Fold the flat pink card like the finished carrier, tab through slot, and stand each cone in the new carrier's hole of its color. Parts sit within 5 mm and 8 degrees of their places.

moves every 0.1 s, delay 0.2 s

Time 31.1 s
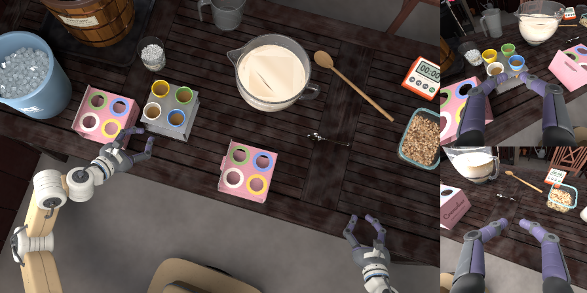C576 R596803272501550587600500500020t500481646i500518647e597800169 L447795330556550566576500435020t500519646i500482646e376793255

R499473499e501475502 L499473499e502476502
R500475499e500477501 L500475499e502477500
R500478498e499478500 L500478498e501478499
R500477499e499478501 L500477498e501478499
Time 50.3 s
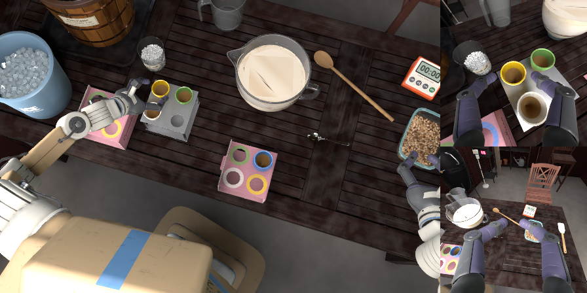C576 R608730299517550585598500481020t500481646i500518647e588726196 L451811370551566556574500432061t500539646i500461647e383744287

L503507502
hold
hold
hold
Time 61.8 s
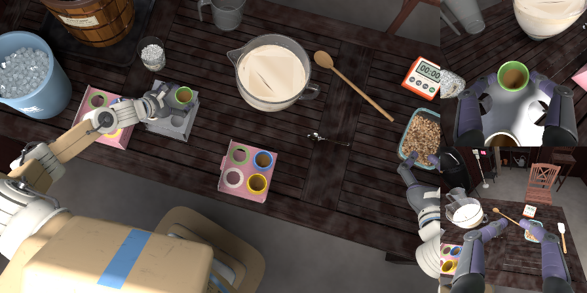C576 R608730299517550585598500481020t500481646i500518647e588726196 L471816367560566546561500421054t500536646i500465647e396744296

Lt500494500i500505500
Lt500497500i500501500
Lt500496499i500506499
L499496499t500494498i500510498
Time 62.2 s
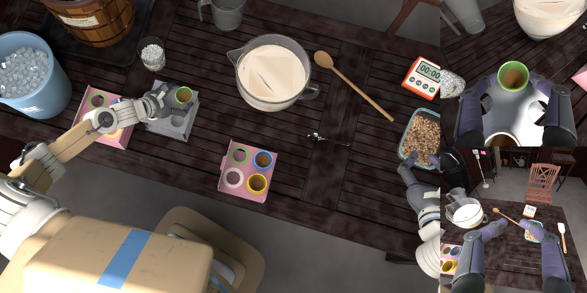C576 R608730299517550585598500481020t500481646i500518647e588726196 L471816367560566546561500421047t500532647i500468647e396744296

L499486500
L499473500t500494499i500510498e487495503
L500458500e480492505
L500447498e479489507
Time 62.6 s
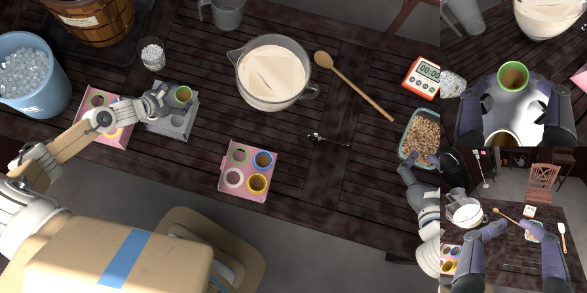C576 R608730299517550585598500481020t500481646i500518647e588726196 L471813367560566546561500421045t500531646i500469647e395744296

L504437495500502500500e480487510
L510434489500506500500
L524453473500514500500
L539474458500521500500
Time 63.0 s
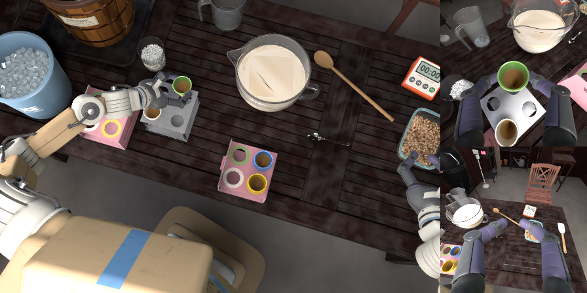C576 R608730299517550585598500481020t500481646i500518647e588726196 L472791365560566545560500420045t500531646i500469647e386740298

L548489449499526500500
L550495446499528499500
L549497447499528499500
L549498447500528499500
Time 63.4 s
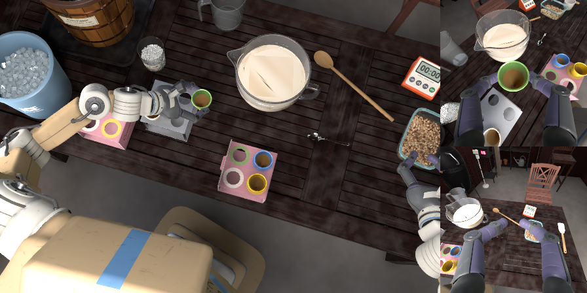C576 R608730299517550585598500481020t500481646i500518647e589726196 L488781349571566526534501406045t500531646i500469647e389739303

L545500451500525500500
L538504459500521500500
L524510474500513500500
L510514487499507500500
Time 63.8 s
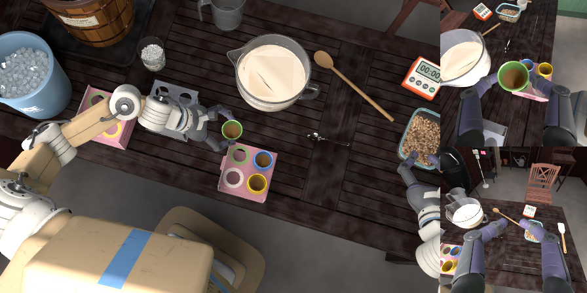C576 R608730299517550585598500480020t500481646i500518647e589726196 L508781327575566498498500400045t500531646i500469647e403740306

L501511496
hold
hold
hold
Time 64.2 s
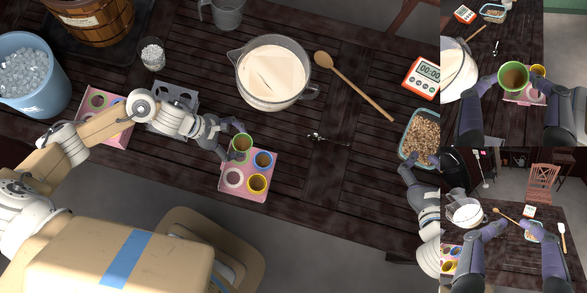C576 R608730299517550585598500481020t500481646i500518647e589726196 L513786322575566491488500401045t500531646i500469647e410740307

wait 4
L498498500
hold
hold
hold
L498511499
L498525499e502502496
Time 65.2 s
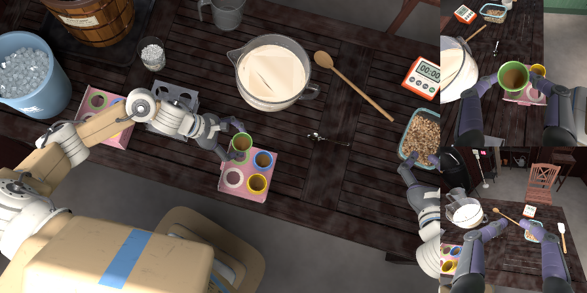C576 R608730299517550585598500481020t500481646i500518647e589726196 L513786323575566491488500401045t500531646i500469647e410740307

L498538498e506504494
L498544499e510504493
L498541499
L498535499
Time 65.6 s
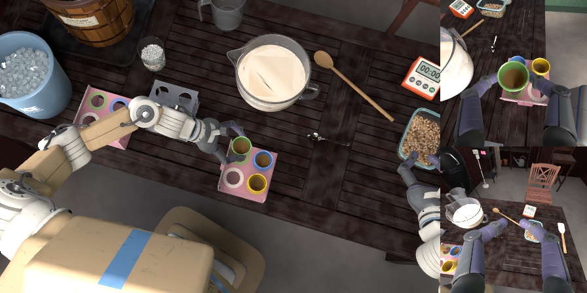C576 R608730299517550585598500481020t500481646i500518647e589726196 L513796322575566491488499401045t500531646i500469647e411741305

L498527500501500500500
L498519500
L498514499
L498510499
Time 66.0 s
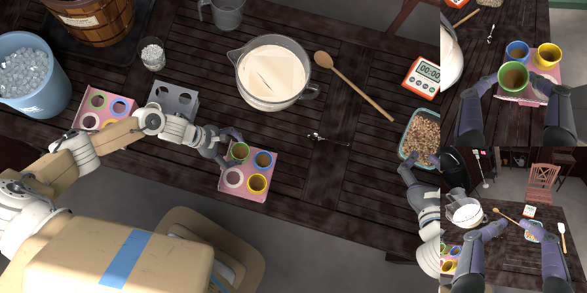C576 R608730299517550585598500481020t500481646i500518647e588726196 L513812322575566491488500401045t500531646i500469647e417742303

L498505499
hold
hold
Lt500495499i500507499
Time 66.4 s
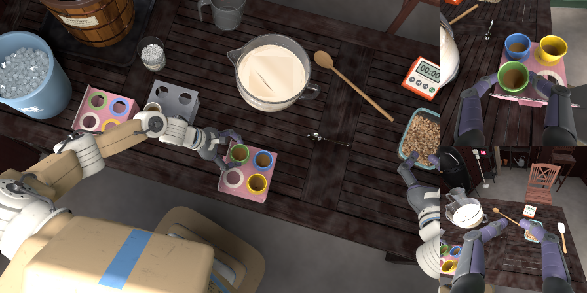C576 R608730299517550585598500481020t500481646i500518647e588726196 L513816322575566491488500401045t500531646i500469647e419742302

Lt500498500i500502500
Lt500501500i500499500
Lt500503500i500497500
Lt500505500i500495500
Lt500506500i500494500
L499499500i500497500
Lt500502500
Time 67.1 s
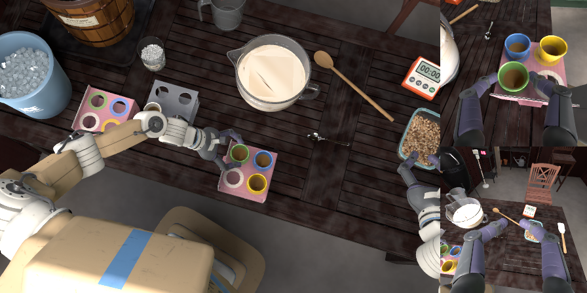C576 R608730299517550585598500481020t500481646i500518647e588726196 L513816322575566491488500401051t500534646i500466647e419742302

L498497500
L494490500
L489482501
L482475502500499500500
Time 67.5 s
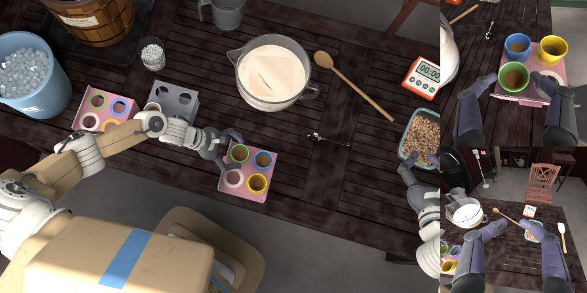C576 R609730299517550585598500481020t500481646i500518647e588726196 L513816322575566491488500401058t500538647i500463647e419742302

L475472504500497500500
L463474509500490501500
L451478516500483502500
L442485520500477502500
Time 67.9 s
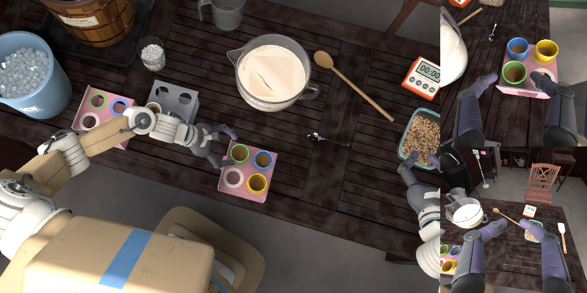C576 R608730299517550585598500481020t500481646i500518647e588726196 L506807323575566493490500401058t500538647i500463647e408743302

L438492523499474502500e447493479
L437497524499473503500e453491479
L438499524499472503500e459490478
L438501524499472503500
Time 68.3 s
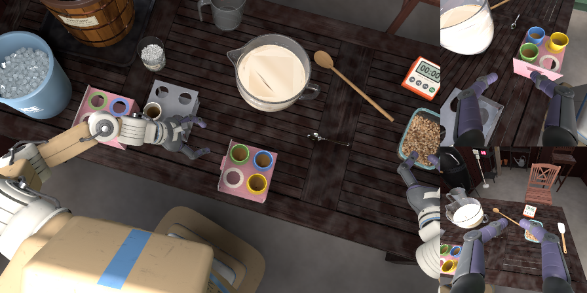C576 R608730299517550585598500481020t500481646i500518647e588726196 L484801331571569514519500402058t500538647i500463647e386742295

L439502523499473503500
L445503521499475503500
L453503518499478502500
L466503513499484502500
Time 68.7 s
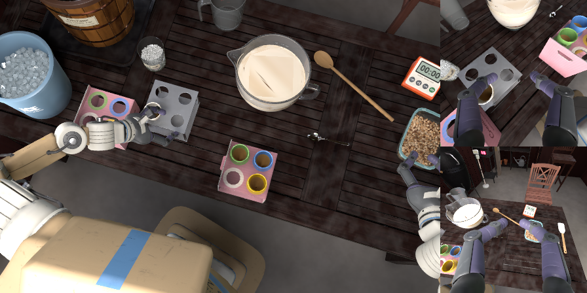C576 R608730299517550585598500481020t500481646i500518647e588726196 L459801342558572537554499416058t500538647i500463647e371737286

L478502508500490501500
L488501504500495501500
hold
hold
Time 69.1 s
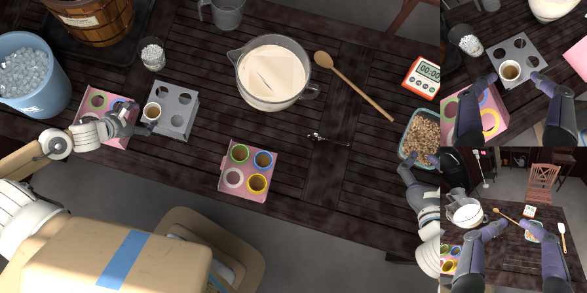C576 R608730299517550585598500481020t500481646i500518647e588726196 L443803348546574549573500431058t500538647i500463647e366735281

hold
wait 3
L501499499
hold
L500499499
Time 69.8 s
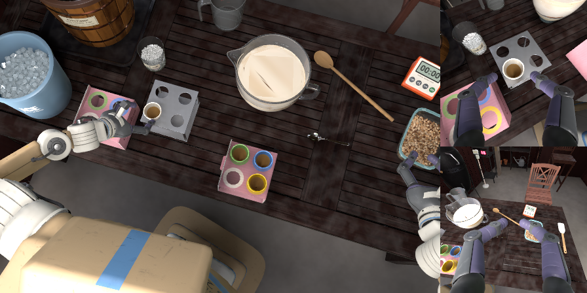C576 R608730299517550585598500481020t500481646i500518647e588726196 L442803348545574549574500432058t500538647i500463647e366735280

hold
hold
L503508503t500502500i500498500
L507518507
L509523510
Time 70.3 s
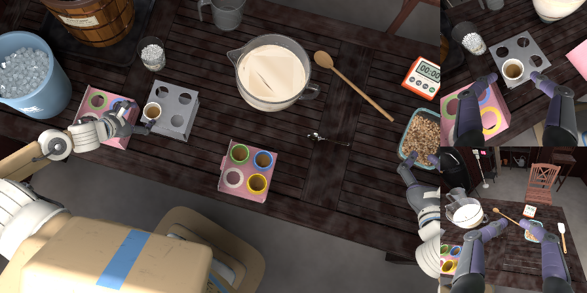C576 R608730299517550585598500481020t500481646i500518647e588726196 L443803348545574549574500432058t500538647i500463647e366735280

L509523510
L507519508i500499500e517508508
L504513506
L502507503
